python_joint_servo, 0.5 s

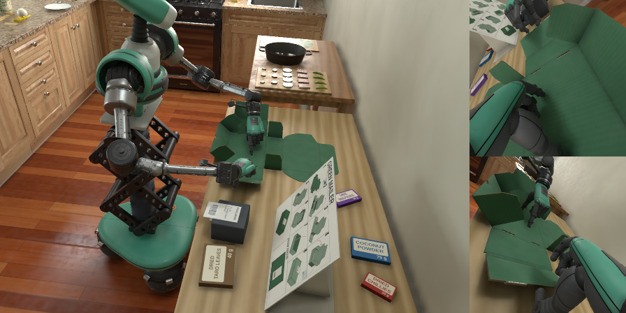R joints 18 57 -21 89 115 -57 -76, 482 -266 46, 16 35 -92, 38 84 38, 34, tips 18 13 110, 15 80 111, 6 44 74, -10 40 66, -21 39 59. L joints 45 24 -49 85 68 -68 -42, 495 17 12, 1 0 -100, -18 98 0, 73, tips 16 13 123, 15 -106 123, 6 -43 74, -10 -40 66, -21 -39 59. Torso joints 269. Base. Camera 517 -1401 935, -5 82 -57, 99 10 5
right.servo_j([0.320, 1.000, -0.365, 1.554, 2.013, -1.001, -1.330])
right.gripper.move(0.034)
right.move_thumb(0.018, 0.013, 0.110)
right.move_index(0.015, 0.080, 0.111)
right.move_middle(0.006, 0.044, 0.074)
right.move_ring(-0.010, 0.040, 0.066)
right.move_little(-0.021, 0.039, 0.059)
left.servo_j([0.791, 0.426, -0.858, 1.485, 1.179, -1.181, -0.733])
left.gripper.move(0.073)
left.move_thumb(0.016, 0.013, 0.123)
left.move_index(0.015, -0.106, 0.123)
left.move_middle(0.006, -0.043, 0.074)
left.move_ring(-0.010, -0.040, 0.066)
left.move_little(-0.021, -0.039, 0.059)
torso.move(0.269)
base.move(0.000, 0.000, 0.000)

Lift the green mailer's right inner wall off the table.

right.servo_j([0.337, 0.950, -0.401, 1.467, 1.960, -1.004, -1.375])
right.move_thumb(0.015, 0.013, 0.110)
right.move_index(0.015, 0.080, 0.110)
right.move_little(-0.021, 0.039, 0.060)
left.servo_j([0.785, 0.415, -0.867, 1.447, 1.178, -1.169, -0.758])
left.gripper.move(0.058)
left.move_thumb(0.014, -0.001, 0.126)
left.move_index(0.016, -0.092, 0.127)
